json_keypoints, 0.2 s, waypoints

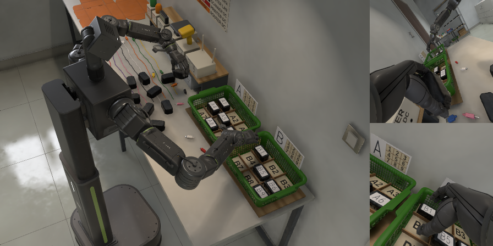R 546 -383 964, 22 24 -95, 97 -15 19, 64, tips 13 1 105, 18 77 105, 4 77 105, -11 78 102, -23 79 90. L 549 138 1003, -8 -36 -93, -10 93 -35, 79, tips 13 8 104, 18 -84 105, 3 -84 105, -11 -83 102, -23 -78 91. Base. Camera -399 -1187 2370, 41 55 -73, 81 -59 1
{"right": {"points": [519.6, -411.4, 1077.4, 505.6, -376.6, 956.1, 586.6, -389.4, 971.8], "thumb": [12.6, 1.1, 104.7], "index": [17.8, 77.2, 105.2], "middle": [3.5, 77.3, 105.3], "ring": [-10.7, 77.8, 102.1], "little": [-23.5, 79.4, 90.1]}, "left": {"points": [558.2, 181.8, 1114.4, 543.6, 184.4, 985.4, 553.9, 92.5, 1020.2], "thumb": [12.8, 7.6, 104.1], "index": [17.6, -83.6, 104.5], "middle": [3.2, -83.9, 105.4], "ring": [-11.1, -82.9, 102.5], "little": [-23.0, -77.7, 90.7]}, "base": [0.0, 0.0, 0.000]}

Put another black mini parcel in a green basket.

{"right": {"points": [495.4, -363.8, 1082.0, 489.6, -300.7, 971.3, 571.9, -311.6, 994.4], "thumb": [12.6, -0.5, 104.6], "index": [17.8, 78.2, 105.1], "middle": [3.5, 78.5, 105.3], "ring": [-10.6, 78.9, 102.0], "little": [-23.7, 80.4, 89.8]}, "left": {"points": [551.9, 174.8, 1151.0, 527.0, 136.5, 1032.6, 552.0, 71.3, 1077.5], "thumb": [12.0, -12.9, 106.9], "index": [17.2, -71.4, 106.0], "middle": [3.4, -76.4, 105.5], "ring": [-10.9, -80.1, 102.9], "little": [-23.1, -77.7, 90.9]}, "base": [0.0, 0.1, 0.000]}
